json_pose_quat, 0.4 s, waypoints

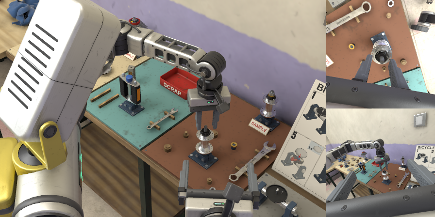R 372 -93 391, 25 97 -8, 97 -24 3, 110. L 453 282 145, 0 0 -100, -100 3 0, 36. Base. Camera 188 -624 1035, 11 74 -66, 99 -16 -1
{"right": {"position": [0.372, -0.093, 0.391], "rotation": [0.408, -0.574, -0.460, -0.541], "gripper": 0.110}, "left": {"position": [0.453, 0.282, 0.145], "rotation": [0.000, -0.695, 0.719, -0.001], "gripper": 0.036}, "base": [0.000, 0.000, 0.000]}

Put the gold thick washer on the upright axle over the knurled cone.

{"right": {"position": [0.373, -0.093, 0.391]}, "left": {"position": [0.496, 0.292, 0.162], "rotation": [0.018, -0.837, 0.546, -0.019], "gripper": 0.033}}
